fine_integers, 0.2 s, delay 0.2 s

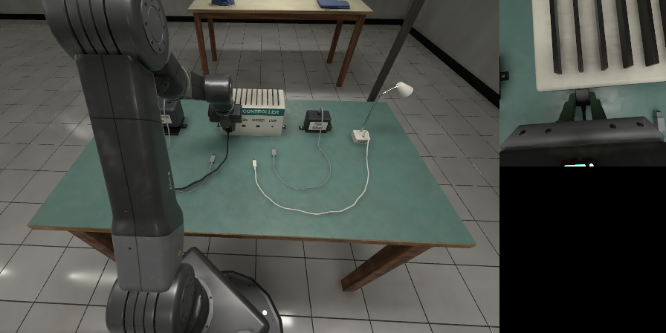R 376 -496 884, 23 -29 -93, -78 -63 0, 25. Camera -118 -60 1421, 43 -48 -76, -75 -66 0
37635,-49621,88410,26415,-12631,5111,2482

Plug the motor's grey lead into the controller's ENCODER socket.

37511,-49445,88532,26444,-12619,5085,3782
